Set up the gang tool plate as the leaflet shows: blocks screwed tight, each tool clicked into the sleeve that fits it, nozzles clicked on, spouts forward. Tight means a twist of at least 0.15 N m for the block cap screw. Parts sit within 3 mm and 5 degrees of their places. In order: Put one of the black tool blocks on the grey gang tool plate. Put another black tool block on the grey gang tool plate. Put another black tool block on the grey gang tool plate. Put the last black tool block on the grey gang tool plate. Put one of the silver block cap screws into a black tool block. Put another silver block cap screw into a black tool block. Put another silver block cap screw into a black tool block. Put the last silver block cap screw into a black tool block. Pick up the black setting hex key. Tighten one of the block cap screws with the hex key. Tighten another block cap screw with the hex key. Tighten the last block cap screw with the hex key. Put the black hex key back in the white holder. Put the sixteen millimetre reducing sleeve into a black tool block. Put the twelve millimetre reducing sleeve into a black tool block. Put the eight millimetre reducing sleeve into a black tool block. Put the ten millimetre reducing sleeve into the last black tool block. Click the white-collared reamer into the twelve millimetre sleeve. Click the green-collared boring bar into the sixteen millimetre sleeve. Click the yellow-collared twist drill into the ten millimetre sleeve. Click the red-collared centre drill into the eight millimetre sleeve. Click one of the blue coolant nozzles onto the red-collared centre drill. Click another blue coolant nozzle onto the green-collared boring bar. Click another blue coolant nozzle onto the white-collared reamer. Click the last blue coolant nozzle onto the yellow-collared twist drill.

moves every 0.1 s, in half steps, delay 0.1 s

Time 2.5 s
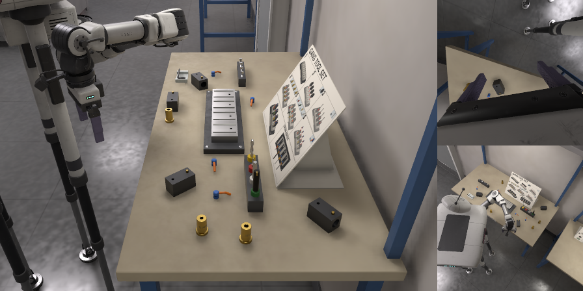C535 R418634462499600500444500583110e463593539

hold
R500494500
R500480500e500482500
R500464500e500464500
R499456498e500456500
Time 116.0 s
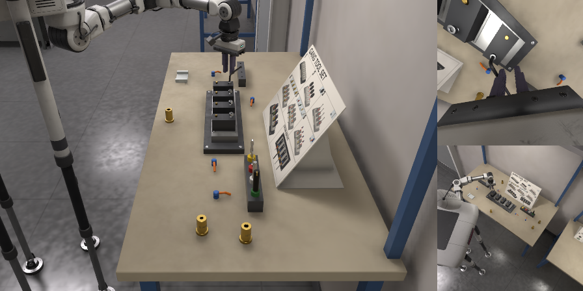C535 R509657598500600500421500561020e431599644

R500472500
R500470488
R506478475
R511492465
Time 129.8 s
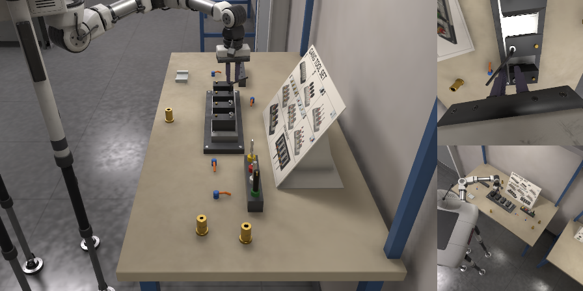C535 R515657574500600500401500484019e446596628

R497500402501486497500
R448500422501486497500
R414500458499486498500
R408500509500486500500
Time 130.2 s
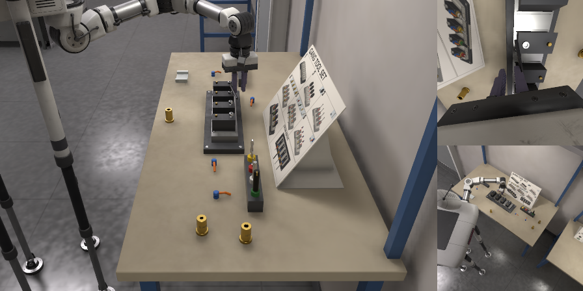C535 R511657557500600501404500473019e448594624

R420500553500486500500
R452500571498488501500e445502563
R485500569498490501500
R507502552
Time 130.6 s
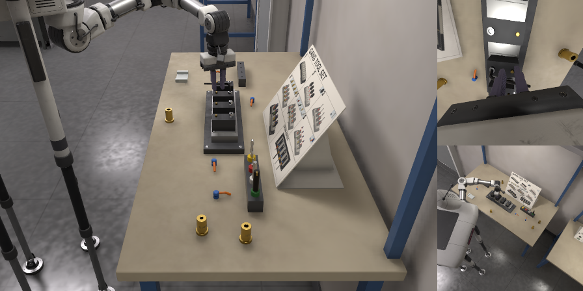C535 R497657568501600500407501464019e437593637

R513498535501496502500
R507486515
R500474500
R510472494500500500500
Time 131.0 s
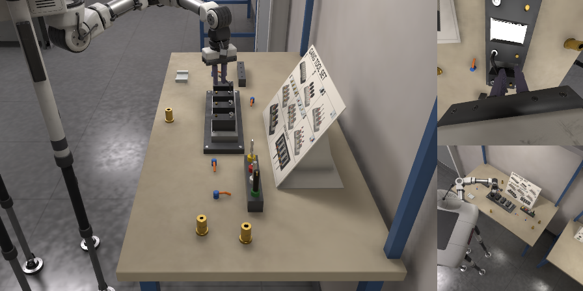C535 R499655574500600500408500462019e436592638

R525478491
R535492492
R536502494
R524504497
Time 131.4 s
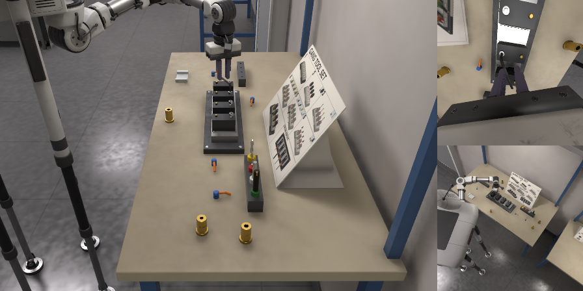C535 R505651572500600500408500462019e440591634

hold
hold
hold
hold
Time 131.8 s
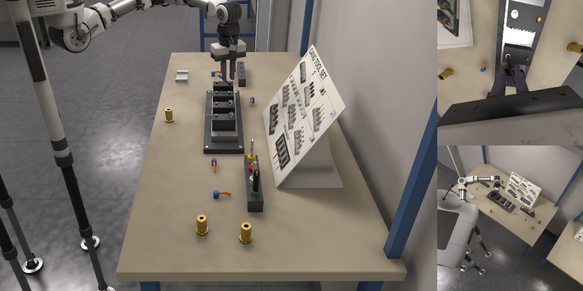C535 R506652572500600500408500462019e440591633

R500510500
R498518501499500498500
R498518501
R500514500
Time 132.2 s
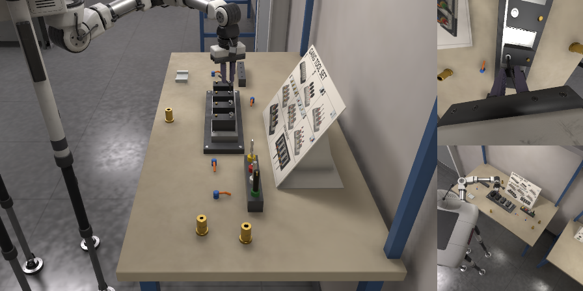C535 R506655572501600500408501462019e440593634

hold
hold
R500500500500500500481
hold
hold
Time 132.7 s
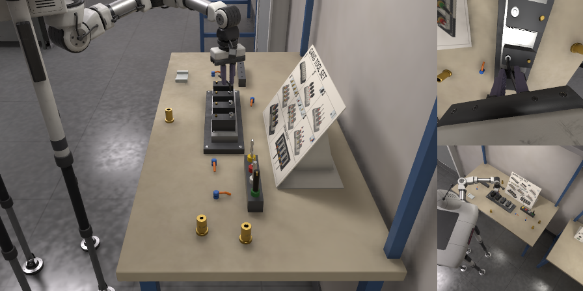C535 R506656572501600500408501462019e440593634

hold
hold
hold
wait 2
R503500501500516500500
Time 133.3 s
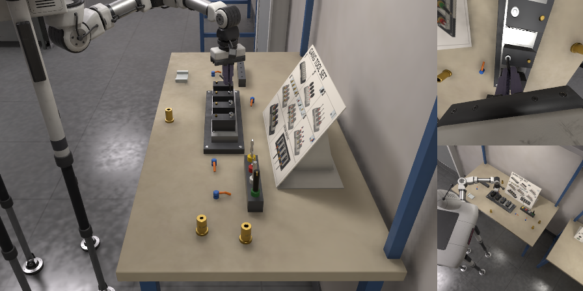C535 R506656572501600500408501462005e440593634

R506500501500532500500
R506500501500538500500
R507500500500538500500
R507500500500538500500
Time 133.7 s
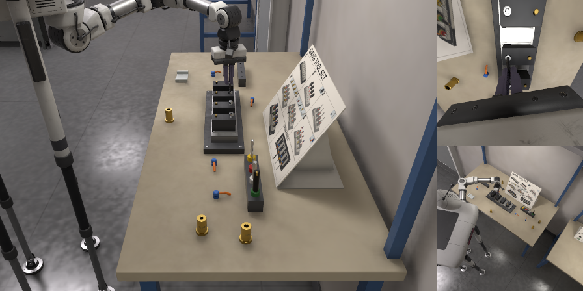C535 R508656572501600500401501483005e441595634

R507500500500538500500
R507500500500540500500
R506500498498540501500
R506500498498540501500
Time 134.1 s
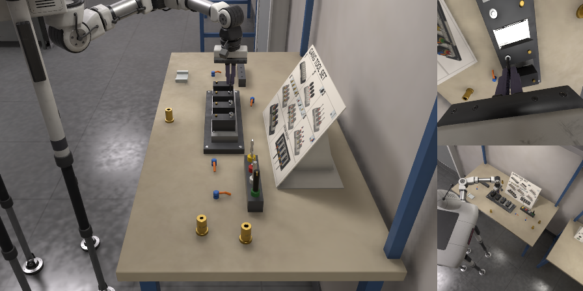C535 R509656572500600500401500512005e442596633

R506500498499538498500
R504500500499524498500
hold
R500500500498504501500
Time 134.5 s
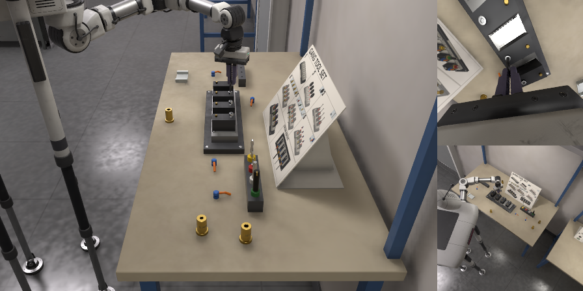C535 R510655572501600500405501532005e442596632

hold
hold
R500500500498496501500
R498498501498492501500
R498488501500492500500
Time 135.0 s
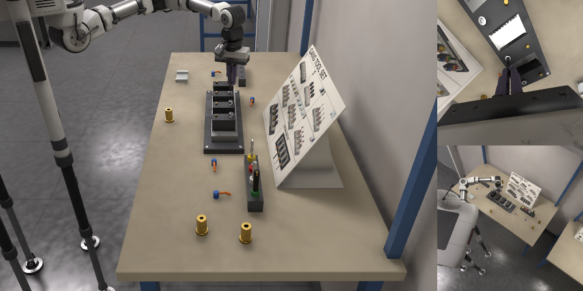C535 R510655572500600500404500530005e442596632

R498474497500492500500
R499454479500492500500
R499450453502490499500
R501460419504488500500
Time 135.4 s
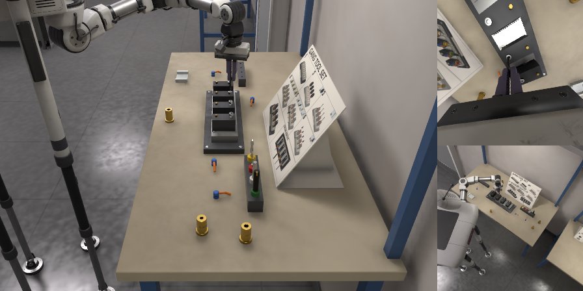C535 R510649569501600499403501523005e444592629

R501472390503488501500
R500488381503488501500
R498504385502488499500
R499520406502488499500
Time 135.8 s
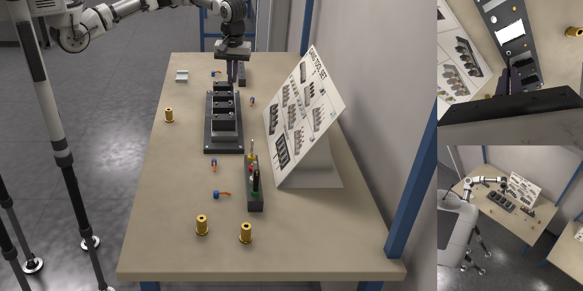C535 R509644545500600502401500514005e454589612

R500528429502490499500
R500528460502494499500
R501522483
R500512496
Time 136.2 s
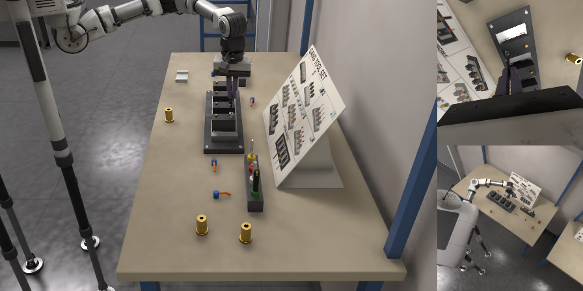C535 R509650532500600504400500508005e458591604

hold
R500500500
hold
hold
R500504500499498498500
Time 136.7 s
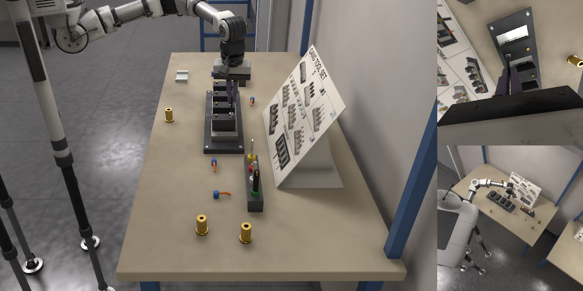C535 R509651532501600504400500508005e458591604

R500508500
R500510500
R500508500
R500506500
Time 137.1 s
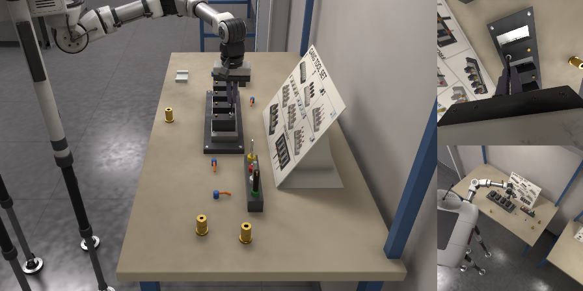C535 R509652532501600503400501507005e458592604

R500504500
R500504500
R500506500
hold
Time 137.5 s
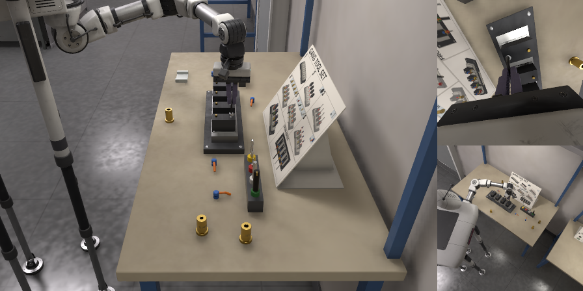C535 R509653532501600503400501507005e458593605

hold
hold
R500502500
R500504500500500500514
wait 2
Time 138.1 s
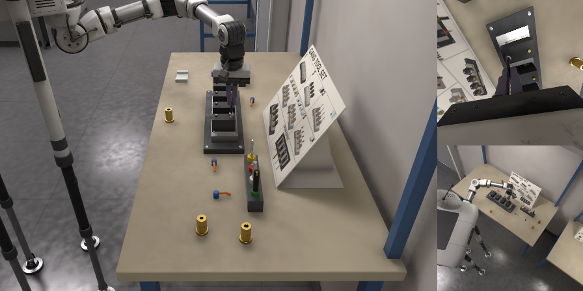C535 R509654532501600503400501507005e458593605

hold
hold
hold
hold
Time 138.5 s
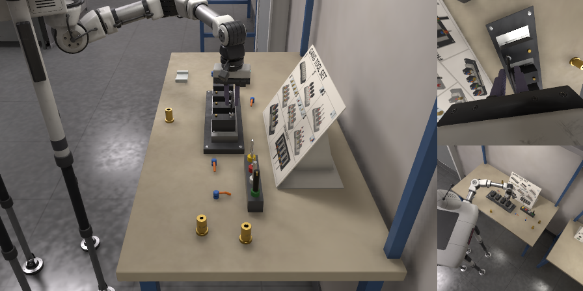C535 R509654532501600503400501507019e458593605

hold
R501488502496500500500
R499478503494500502500
R488480510
R475486516498500501500
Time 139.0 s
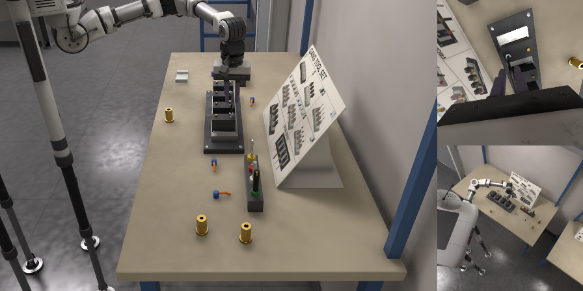C535 R508651533501600500400500507019e457592607

R467494516
R467504511
R475520506
R489530505
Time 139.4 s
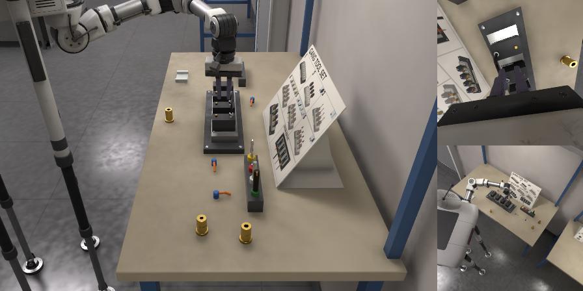C535 R502652535501600500400501507019e454592612

R512526511501498502500
R534514516500494500500
R561506506500492500500
R578502488500490500500
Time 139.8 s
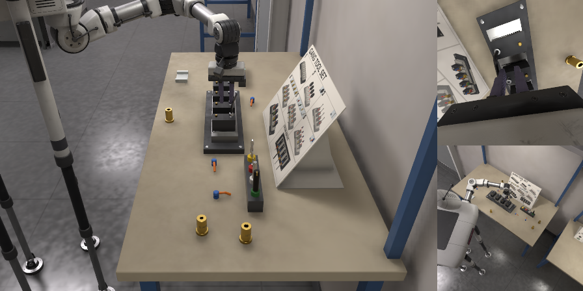C535 R509656538500600500400500503019e456594610

R571500452500488500500
R550500418500486500500
R504500405499486498500
R456500412501486497500
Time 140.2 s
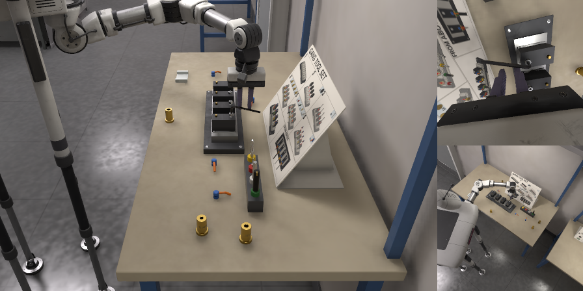C535 R518656523499600500400499494019e462596593

R419500452501486497500
R404500497499486498500
R419500552498486501500
R450500586498486501500
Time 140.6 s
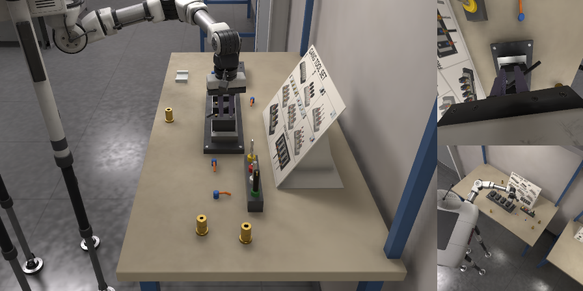C535 R500656521501600500401501483019e459593601

R504500595499484503500
R550500582501486502500
R583502542501486502500
R596502494500486500500
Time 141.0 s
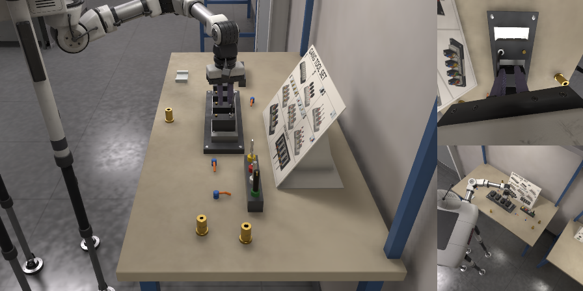C535 R509656537500600500404500472019e456593610

R576502444500486500500
R541500412502486499500
R488498406501486497500
R443500422501486497500
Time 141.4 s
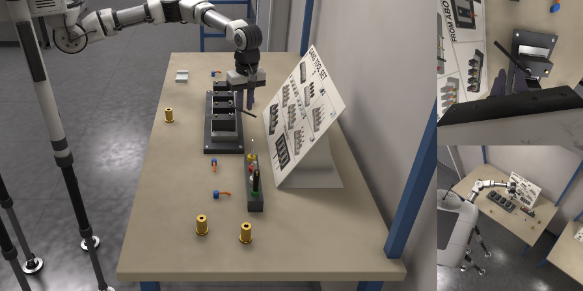C535 R517656521500600500408500462019e462595592

R412500466499486498500
R404500513500486500500
R430500561500486500500
R467500590498486501500
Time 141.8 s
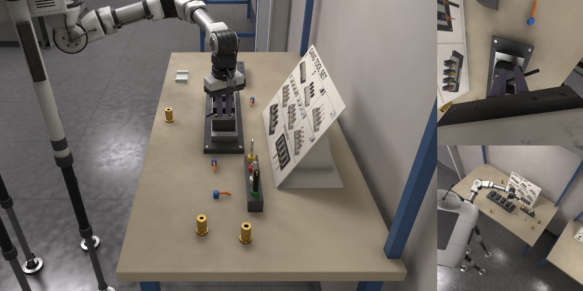C535 R500656522501600500412501452019e458591602

R519500592498486501500
R563500573501486502500
R589502529501486502500
R593502479500486500500
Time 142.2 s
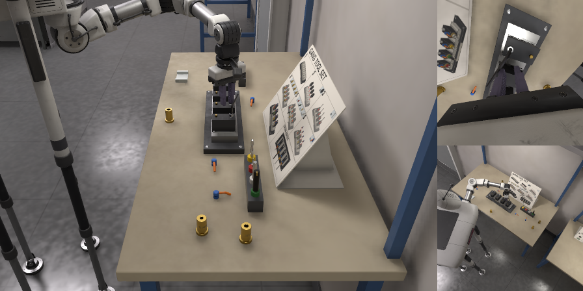C535 R510656537500600500418500443019e456592609

R566500432500486500500
R527500405502486499500
R474500407502486499500
R430500431499486498500
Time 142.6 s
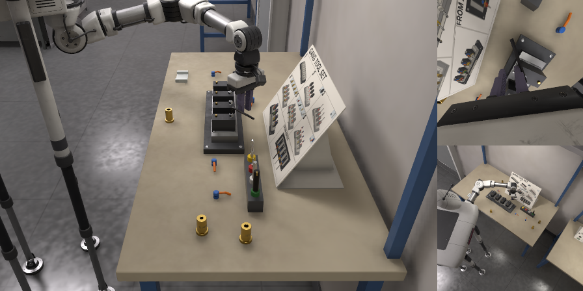C535 R516656520499600500425500434019e462594591

R407498481499486498500
R408500530500486500500
R441500571500486500500
R480500596500486500500
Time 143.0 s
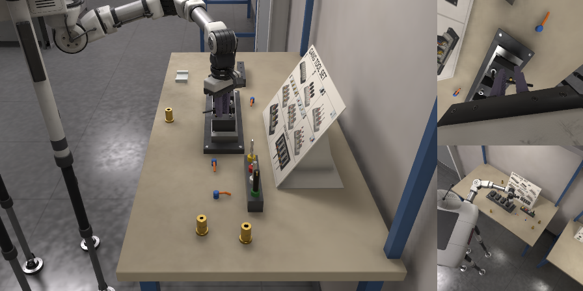C535 R499656524501600500432501427019e457590604

R533502588498486501500
R575502562499486503500
R593502512501486502500
R588502463500486500500
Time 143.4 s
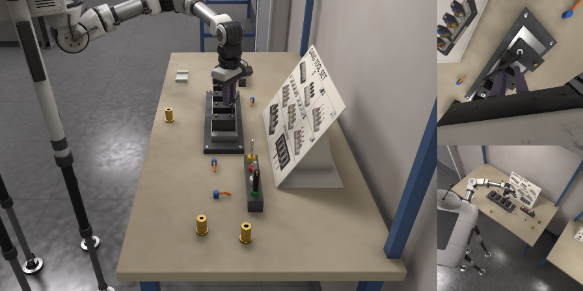C535 R512657536500600499440499420019e456591607

R555500422502486499500
R512500403502486499500
R460500414502486499500
R420500444499486498500
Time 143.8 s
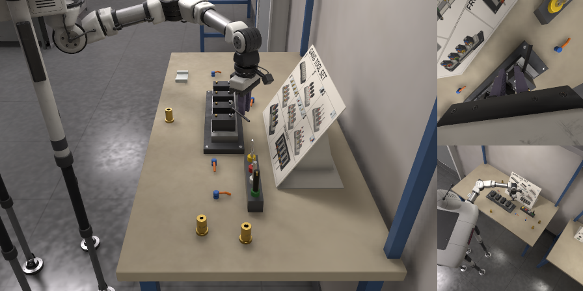C535 R515657519499600500449500414019e462593591

R407500495499486498500
R415500545500486500500e474484578
R452500581500486500500
R497500596500486500500
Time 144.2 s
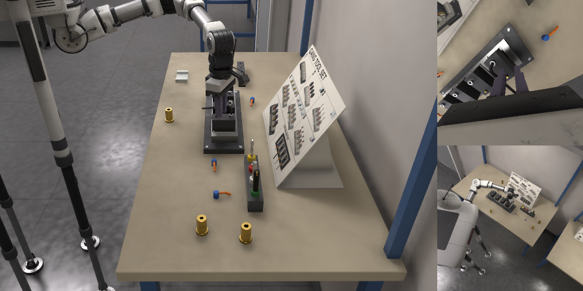C535 R499657526501600500459500409019e457589605

R547500581499486503500
R582500547499486503500
R592502496500486500500
R582502450502486499500
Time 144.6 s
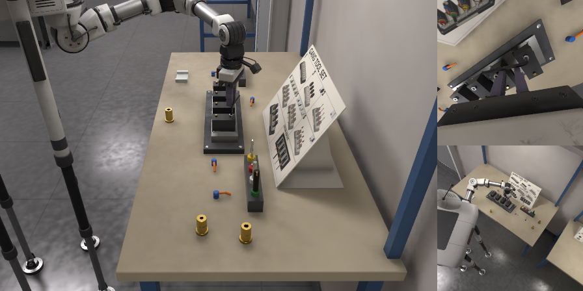C535 R513657536500600499469499405019e457591606

R542500417502486499500
R495500403502486499500
R446500423501486497500
R414500455499486498500
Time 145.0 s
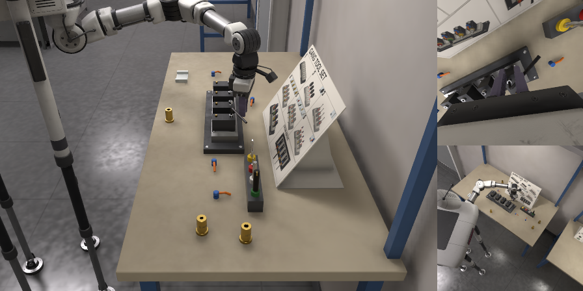C535 R513657518500600501480501402019e461592591

R416500494499488498500
R434500523500492500500
R458500531498494501500
R477498527498496501500
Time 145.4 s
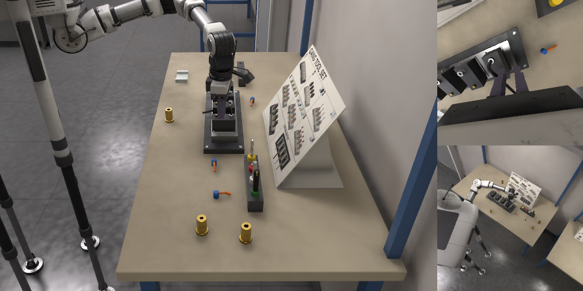C535 R499657520501600500487500401019e458588600

R491486513
R500472500
R510472505
R519480519
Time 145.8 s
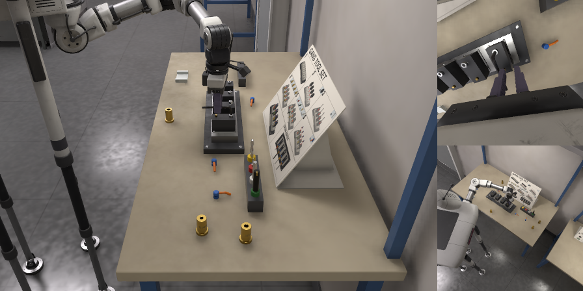C535 R499653522500600500487500401019e457586602

R524492527
R524500527
R516504518
hold
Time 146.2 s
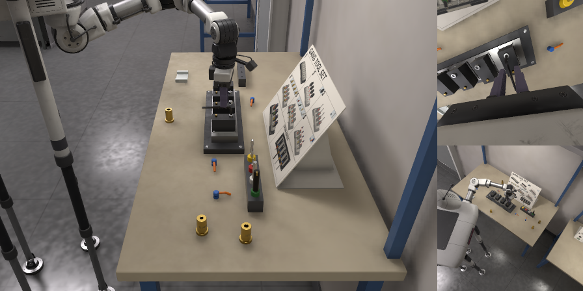C535 R504652527500600499487499401019e456586604

hold
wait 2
R498508501
R498518501
R498520501
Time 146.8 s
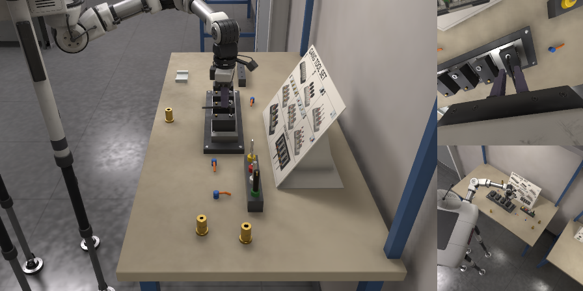C535 R503653527500600500487500401019e456587604

R500516500
hold
hold
R500500500500500500481
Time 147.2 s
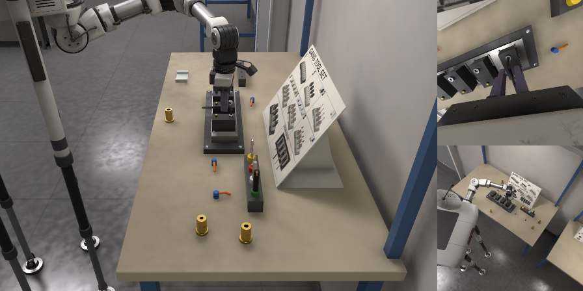C535 R503656528500600500487500401019e457588605

hold
hold
hold
hold
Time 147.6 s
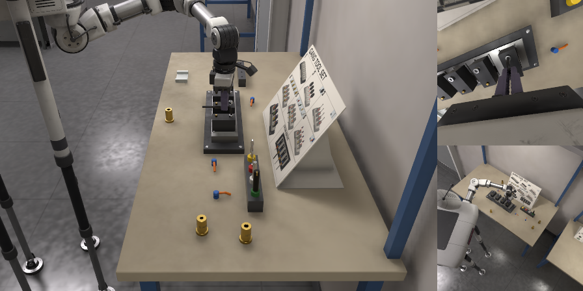C535 R503656528500600500487500401005e457588605

hold
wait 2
R501500502500516500500
R502500506500532500500
R502500506500538500500
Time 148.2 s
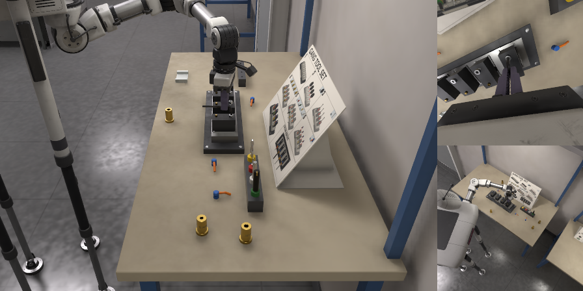C535 R503656528500600500476500403005e457589605

R502500506500538500500
R502500506500538500500
R503500505500538500500
R504500507500540500500
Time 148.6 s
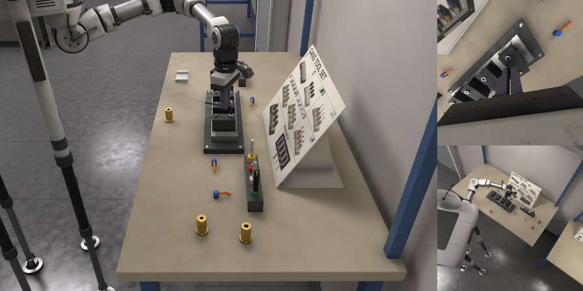C535 R504656529500600500449500414005e457590606

R504500507500540500500
R504500507500540500500
R503500505500538500500
R502500503500524500500
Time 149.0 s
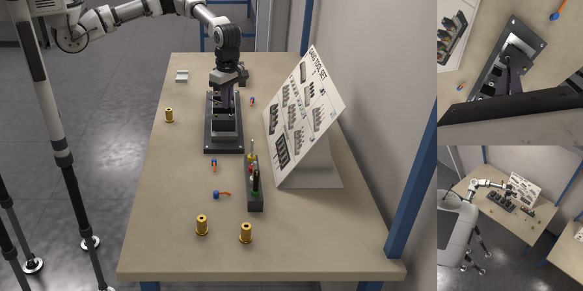C535 R505656531499600500427499431005e457592607

hold
R501500502499504498500
hold
hold
R498500501499496498500
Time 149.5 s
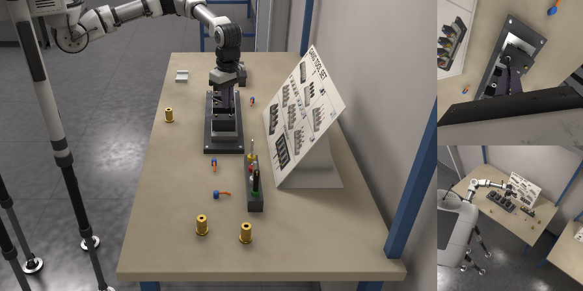C535 R505656531499600500425499434005e457592607

R498498501499492498500
R497490499500492500500
R498480501500490500500
R498464511500490500500
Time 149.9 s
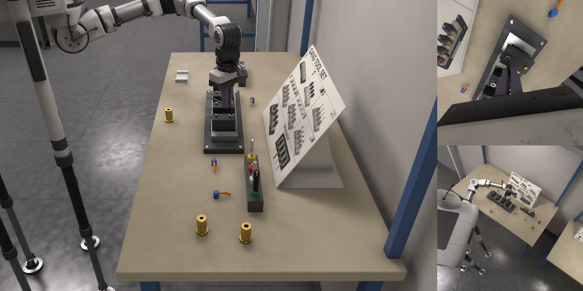C535 R505655531499600500428499430005e456591607

R497458525503488501500
R497468552504484502500
R497480573502482503500
R495498574502484503500
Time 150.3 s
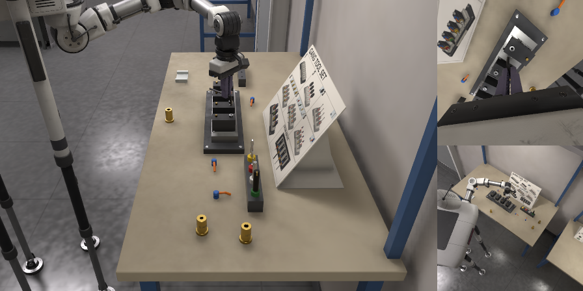C535 R505647539499600501436500423005e452586614

R496514557502486503500
R499522532501490502500
R501520513503494501500
R500510504
